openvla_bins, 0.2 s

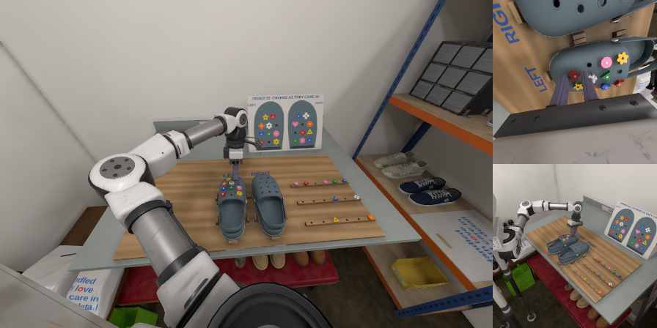R -43 42 657, -3 89 45, 9 45 -89, 25. Base. Camera 570, 0 -75 -66

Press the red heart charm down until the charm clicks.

128 128 128 128 128 128 1 128 128 128
